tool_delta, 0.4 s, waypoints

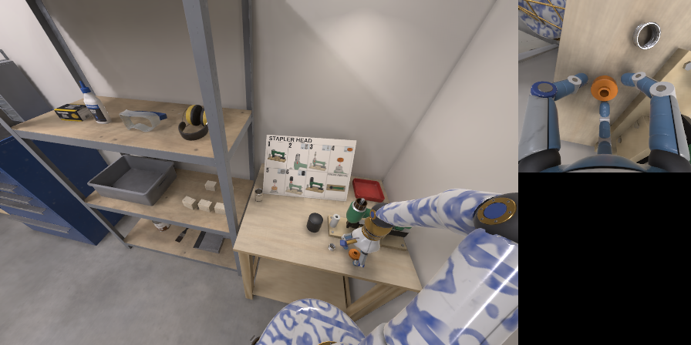R 373 715 324, 0 100 0, 30 0 95, 56, tips 0 -36 147, 31 18 146, -31 18 146. Head 18 42. Camera 732, 0 67 74, 100 0 0

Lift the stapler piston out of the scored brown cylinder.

R500500420500500485478t500512500i490494500m510494500 E498500
